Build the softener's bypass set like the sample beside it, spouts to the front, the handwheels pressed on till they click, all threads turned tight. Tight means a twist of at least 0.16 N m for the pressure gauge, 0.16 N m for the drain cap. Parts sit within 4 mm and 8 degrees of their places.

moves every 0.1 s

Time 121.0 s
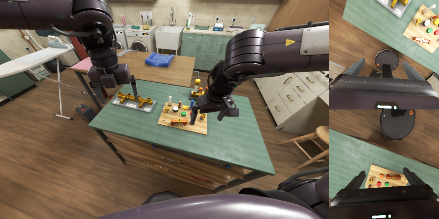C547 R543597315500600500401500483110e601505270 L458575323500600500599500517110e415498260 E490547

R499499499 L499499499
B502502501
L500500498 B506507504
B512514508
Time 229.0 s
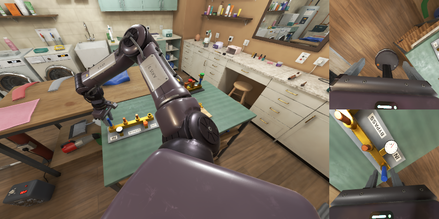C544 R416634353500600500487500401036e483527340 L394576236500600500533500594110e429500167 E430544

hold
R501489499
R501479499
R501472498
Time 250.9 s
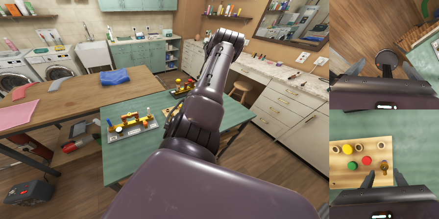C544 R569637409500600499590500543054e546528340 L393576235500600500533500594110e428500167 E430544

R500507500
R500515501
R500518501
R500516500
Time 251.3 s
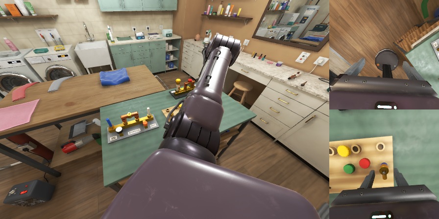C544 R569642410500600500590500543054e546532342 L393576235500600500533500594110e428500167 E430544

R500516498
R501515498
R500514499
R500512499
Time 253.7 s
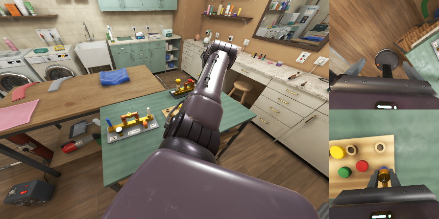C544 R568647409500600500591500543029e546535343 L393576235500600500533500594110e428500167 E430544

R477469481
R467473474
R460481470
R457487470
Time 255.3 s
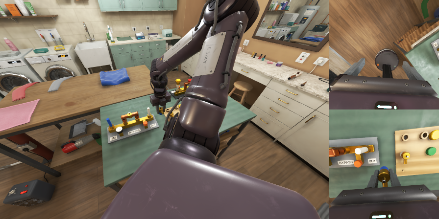C544 R491626367500600500591500541029e537507330 L393576236500600500533500594110e428500167 E430544

R450491483
R450491484
R449491485
R448491486
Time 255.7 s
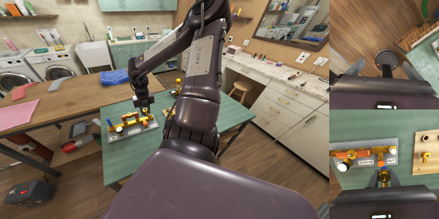C544 R468622360501600500592499540029e527510336 L394576236500600500533500594110e429500167 E430544

R448490488
R448490488
R448491489
R447491490500501501500e457507501
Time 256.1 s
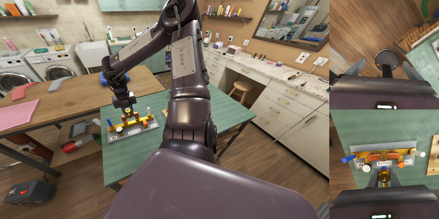C544 R445619356501600500592499540029e510511338 L394576235500600500533500594110e429500167 E430544

R447492491e459515503
R449494493e458518502
R452498494e458519500
R463504494e464516497
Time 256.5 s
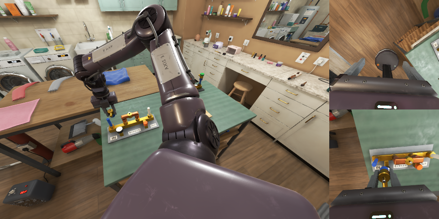C544 R422617353501600500592500539029e492518339 L394576236500600500533500594110e429500167 E430544

R477509496
R490505497
R498500498
hold
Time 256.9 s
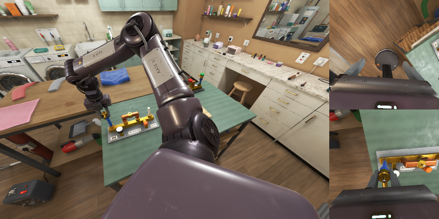C544 R416620352500600500592500539029e486521338 L394576236500600500533500594110e430500167 E430544

hold
hold
hold
R501504500500501500500
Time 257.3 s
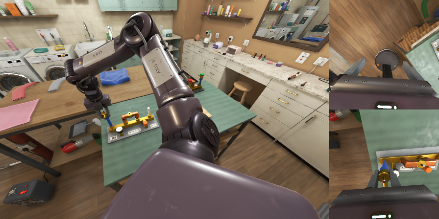C544 R416620352500600500592500539029e486521338 L394576236500600500533500594110e429500167 E430544

R501509502500502500500
R502510501
R501507499
R501503499
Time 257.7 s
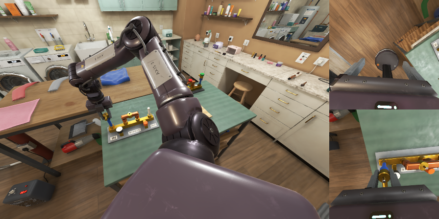C544 R416624353500600499593500538029e485523338 L394576236500600500533500594110e429500167 E430544

hold
hold
hold
hold
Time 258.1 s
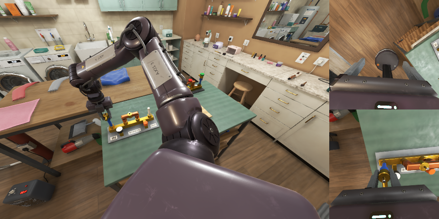C544 R416624353500600499593500538029e485523339 L394576236500600500533500594110e429500167 E430544

R501503499501500500500
R501506499
R501507498
R500507499500500500521
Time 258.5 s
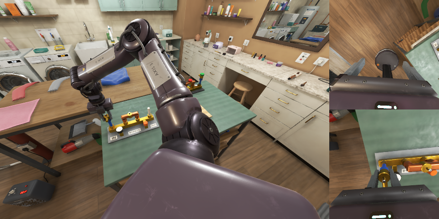C544 R416627353500600500593500538029e484524339 L394576236500600500533500594110e429500167 E430544

hold
hold
hold
R501500499
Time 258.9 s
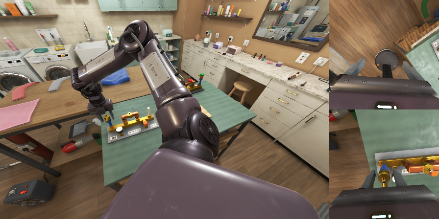C544 R416628353500600500593500538050e484525339 L394576236500600500533500594110e429500167 E430544

hold
hold
hold
R501488498
R501478498
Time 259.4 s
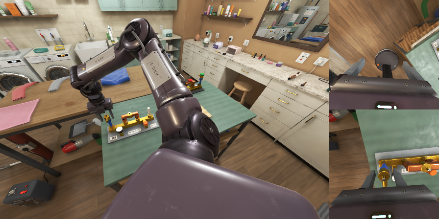C544 R416625353500600500593500538050e484524339 L394576236500600500533500594110e429500167 E430544

R501470498
R503466499
R513468502e514491501
R525475506500500500504e525498509
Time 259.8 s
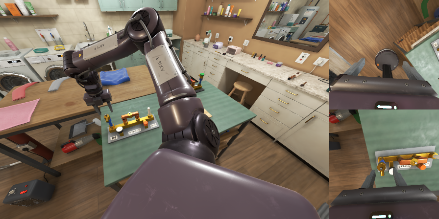C544 R418613354500600500593500538050e490518338 L394576236500600500533500594110e430500168 E430544

R539487512e535503514
R549498514
R552505515
R552508514e542509509
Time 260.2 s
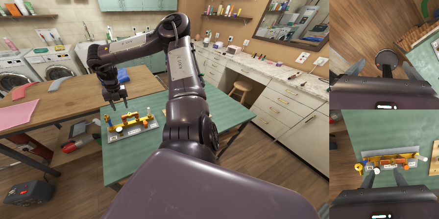C544 R440612361500600500593500538054e509521344 L394576236500600500533500594110e429500167 E430544

R551510513e540506504
R550510513e538503499
R551510514e538504497
R551510514e534499493
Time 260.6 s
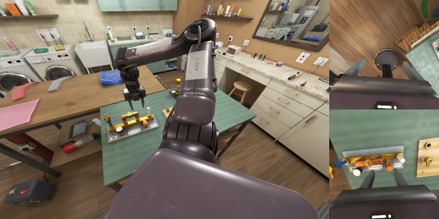C544 R460616367500600500593500538054e528524345 L394576235500600500533500594110e429500167 E430544

R551510514e531494489
R552510514e528493487
R552510514e524492486
R553511514e520490485
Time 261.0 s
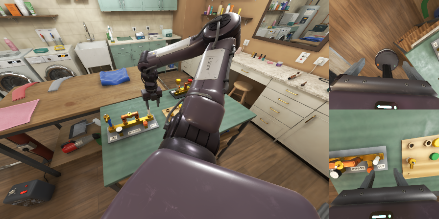C544 R484622374500600500593500538054e542520339 L393576235500600500533500594110e429500167 E430544

R552512513
R550514513
R547519513
R542522512
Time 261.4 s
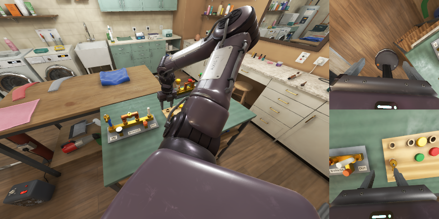C544 R503628380500600500593500538054e548518333 L393576236500600500533500594110e428500167 E430544

R529523508
R516520504
R507511500
R502503499
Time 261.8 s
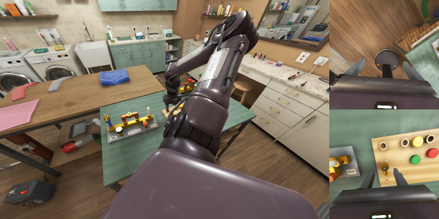C544 R512637383500600500593500538054e548520334 L393576235500600500533500594110e428500167 E430544

hold
hold
R501506500
R501514501
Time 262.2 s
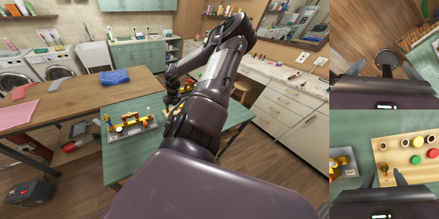C544 R512638383500600500593500537054e548521335 L393576235500600500533500594110e428500168 E430544

R501518500
R501517499
R501516498
R500515498
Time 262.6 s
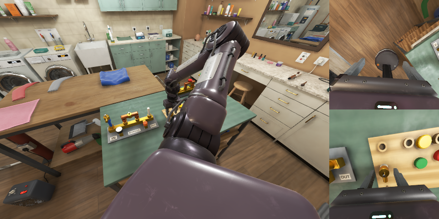C544 R512646383500600500593500537054e547525338 L393576235500600500533500594110e428500167 E430544

R500514498
R501512499
R501507499
hold
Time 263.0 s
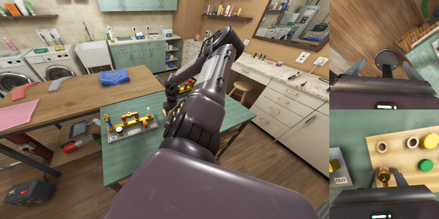C544 R512652383500600500593500537054e546528340 L393576235500600500533500594110e428500167 E430544

hold
R500498498500500500460
R500499499500500500460
R500499499500500500460
R501499499
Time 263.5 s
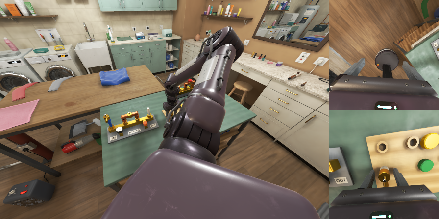C544 R512652383500600500593500537054e546528341 L393576235500600500533500594110e428500167 E430544

R501499499500500500460
R501499499500500500462
hold
hold
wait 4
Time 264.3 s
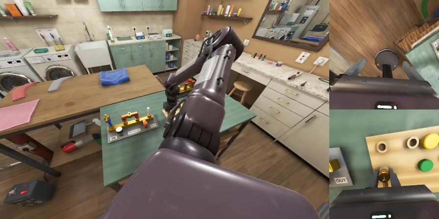C544 R512652383500600500593500537029e546528341 L393576235500600500533500594110e428500167 E430544

R500489499
R499477498
R492465497
R482459495
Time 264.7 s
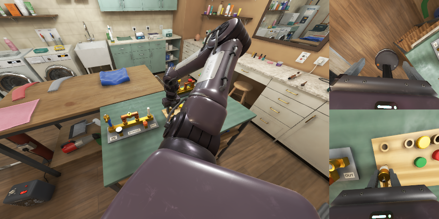C544 R510643383500600500593500537029e547523337 L393576235500600500533500594110e428500167 E430544

R471460493500501500500
R462464492
R458468492500501500500
R455472491500502500500
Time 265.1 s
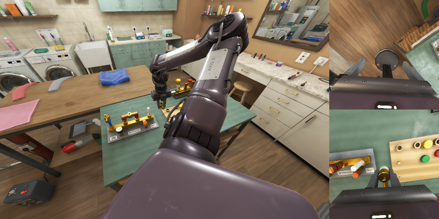C544 R495627380500600500593500536029e545520337 L393576235500600500533500594110e428500168 E430544

R454475490
R456479490
R466490492500501501500
R477500495
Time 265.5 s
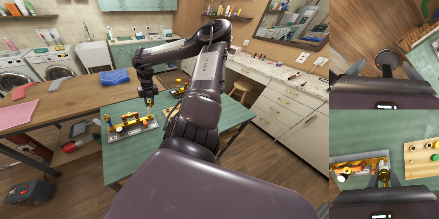C544 R475619376500600500594500534029e538524342 L394576235500600500533500594110e429500167 E430544

R489502497500501501500
hold
hold
hold
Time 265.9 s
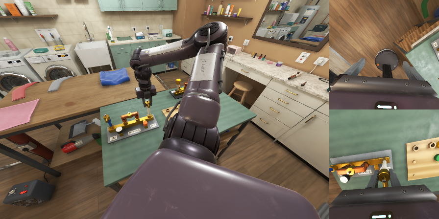C544 R473620376500600500594500533029e536525343 L394576235500600500533500594110e429500167 E430544

R501504500
R501509502
R501509501
R501507499500501500500
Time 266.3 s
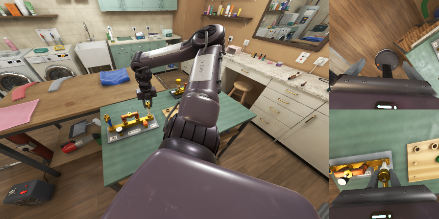C544 R473623377500600500594500533029e536527344 L394576235500600500533500594110e429500167 E430544

hold
hold
R501498499
hold
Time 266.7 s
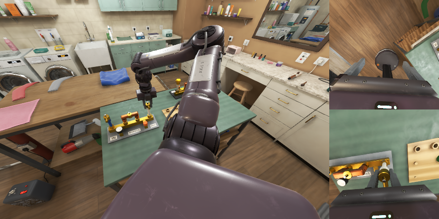C544 R473624377500600500595500533029e536527345 L394576235500600500533500594110e429500167 E430544

R501500499
R501503498
R501506498
R501507498
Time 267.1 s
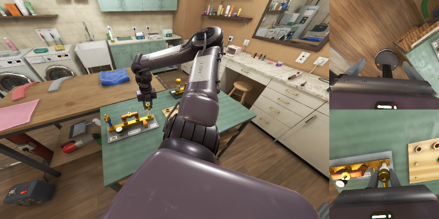C544 R473626377500600500595500533029e535528345 L394576235500600500533500594110e429500167 E430544

R501506499500500500521
R501503499
R501501498
hold
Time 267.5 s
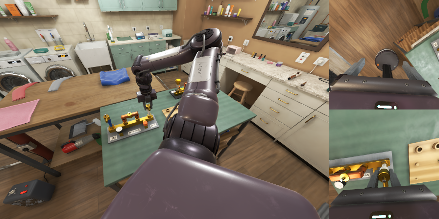C544 R473628377500600500595500533029e535529346 L394576235500600500533500594110e429500167 E430544

hold
hold
hold
hold
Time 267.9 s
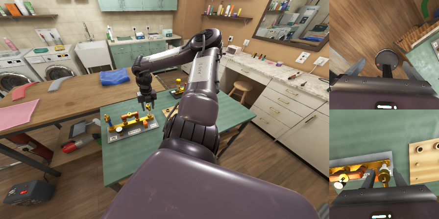C544 R473628377500600500595500533050e535529346 L394576235500600500533500594110e429500167 E430544

hold
hold
hold
R501489499
R501479499
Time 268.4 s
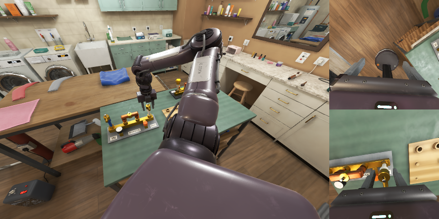C544 R473628377500600500595500533050e535529345 L394576235500600500533500594110e429500167 E430544

R501471498
R504468498e499481491
R512472501e502477487
R523480505500500500510e508482486
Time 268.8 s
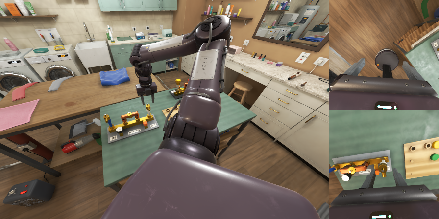C544 R475614377500600500595500533050e537520341 L394576235500600500533500594110e429500167 E430544

R535495509500501500500
R545509512500503500500
R547517512500504500500
R547520511500504500500
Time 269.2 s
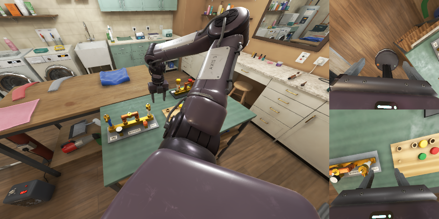C544 R490615382500600500595501530059e545518335 L394576236500600500533500594110e429500167 E430544

R545521511501504500500
R545521511501504499500
R545521511500503499500
R544521512500504500500
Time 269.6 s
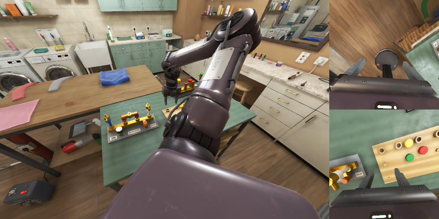C544 R513626388500600500597500524060e550519333 L393576235500600500533500594110e429500167 E430544

R544523512501504500500
R544525511501504500500
R540526509500504500500
R535526508500504500500
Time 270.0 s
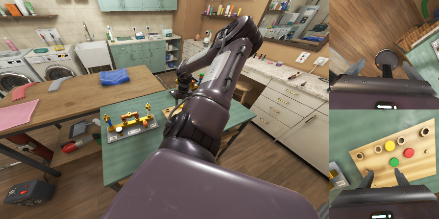C544 R532638394500600499598500517060e552523334 L393576235500600500533500594110e428500167 E430544

R525524506501503500500
R515520503501503500500
R507511500
hold
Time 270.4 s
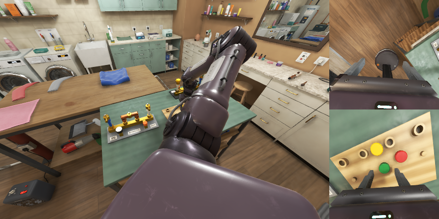C544 R539646396500600500599500513060e552528337 L393576235500600500533500594110e428500167 E430544

hold
hold
R501507500
R501515502
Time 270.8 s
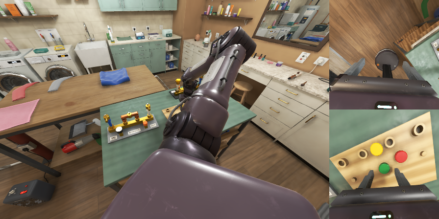C544 R539648396500600500599500513060e552529338 L393576235500600500533500594110e428500167 E430544

R500516501
R500513499
R501506498
R500501498
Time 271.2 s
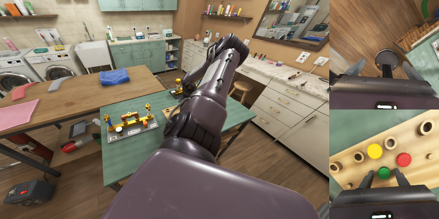C544 R539654396500600500599500513060e551532339 L393576235500600500533500594110e428500167 E430544

hold
R500499499500501500460
R501499499500501500460
R501499499500500500460
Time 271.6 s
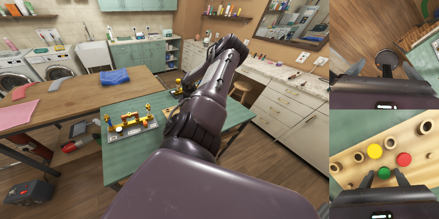C544 R539654396500600500599500512060e551532340 L393576235500600500533500594110e428500167 E430544

hold
hold
R500499499500500500460
R500499499500500500465
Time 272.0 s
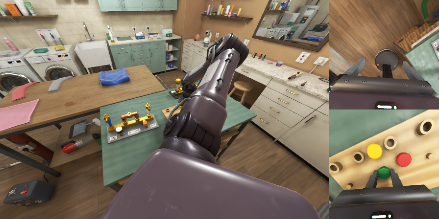C544 R539654396500600500599500513035e551532340 L393576235500600500533500594110e428500167 E430544

hold
hold
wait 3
R501488499
R500476498
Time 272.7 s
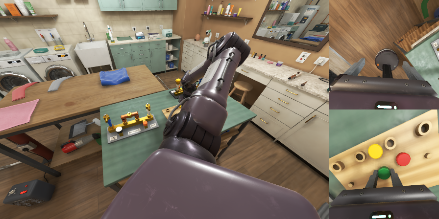C544 R539652396500600500599500513035e551531339 L393576235500600500533500594110e428500167 E430544

R497465495500498500500
R491458491500497500500
R482458483500497500500
R472463476500497500500
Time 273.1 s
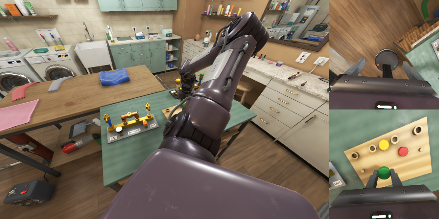C544 R533633391500600500599500517035e552520332 L393576235500600500533500594110e428500167 E430544

R465470472500497500500
R461477471499497500500e503490490
R458482471499497500500
R456486471500497501500
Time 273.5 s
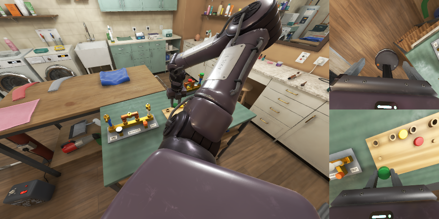C544 R515624379500600500598500521035e554514327 L393576236500600500533500594110e428500168 E430544

R455487472500497501500
R453487473499497500500
R452487475499497500500
R452487477500497500500
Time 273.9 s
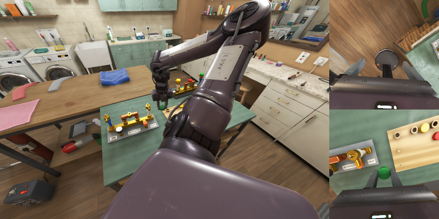C544 R494618368500600500597500526035e551515329 L393576236500600500533500594110e429500168 E430544

R452488479500496500500
R451488480500496501500
R450487482500497501500
R450486483500497500500
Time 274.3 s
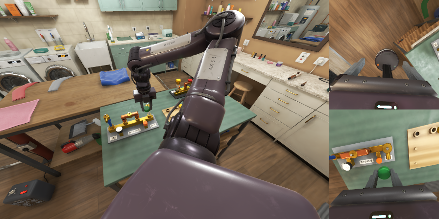C544 R472613360500600500595500531035e541519338 L393576236500600500533500594110e429500168 E430544

R450486485500497500500e457496513
R448486488500497501500e452485504
R447486489500497501500e450483498
R447486489500497501500
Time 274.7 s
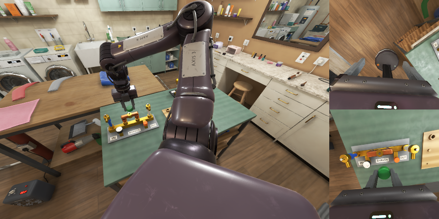C544 R452608355501600500594499534035e522515341 L394576235500600500533500594110e429500167 E430544

R447487491500496501500
R447488494500496501500e448494492
R447490496500497501500e450504494
R450493497500497501500e452510494
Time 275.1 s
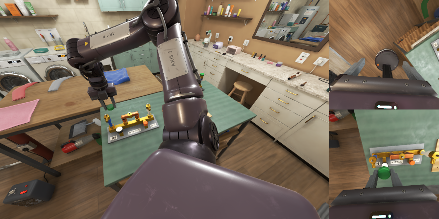C544 R428604353501600500592500539035e500512337 L394576236500600500533500594110e429500168 E430544

R462501498500496501500e461512496
R475506498500497501500e472510496
R489504499e485506497
R499500499
